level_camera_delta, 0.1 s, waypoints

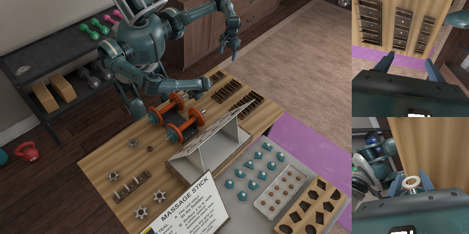R 41 1141 1046, -40 81 43, 54 58 -60, 44. L 269 966 1184, 0 100 0, -67 0 74, 80. Base. Camera 1216, -2 79 61, 100 3 0

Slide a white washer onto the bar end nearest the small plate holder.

R490500494500499499490 L501500499500500501500 B500500500
